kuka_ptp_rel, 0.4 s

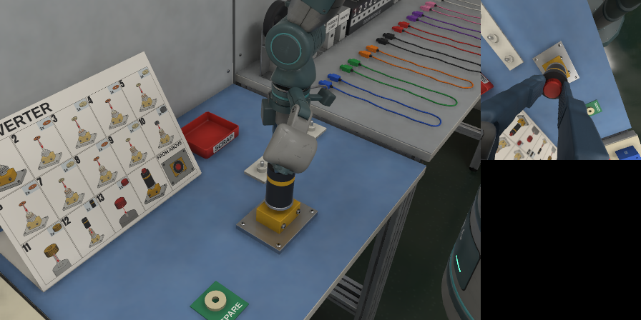R joints 6 36 120 2 23 -33, 494 -45 169, 1 1 -100, -43 90 0, 28. Torso joints 337. Base. Camera 334 632 748, 26 -73 -64, -94 -34 1

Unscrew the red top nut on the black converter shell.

PTP_REL {A1 1.18, A2 -0.41, A3 1.01, A4 -0.44, A5 -0.37, A6 -51.43}
GRIP(18.1)
